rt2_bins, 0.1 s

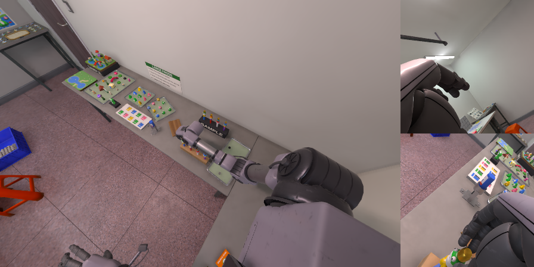R 532 -346 163, -1 -1 -100, 100 6 -1, 21, tips 15 29 124, 22 65 125, 5 65 125, -11 40 66, -27 37 60. L 443 257 384, 75 26 -61, -59 -17 -79, 96, tips 15 12 123, 26 -105 124, 5 -106 125, -16 -106 122, -40 -102 103. Base. Camera 197 -56 983, 28 -42 -87, -83 -55 0

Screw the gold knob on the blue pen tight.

0 128 128 128 128 128 170 199 128 128 128 128 128 128 128 128 128 128 128 128 128 128 128 128 128 128 128 128 128 0 128 128 128 128 128 128 128 128 128 128 128 128 128 128 128 128 128 128
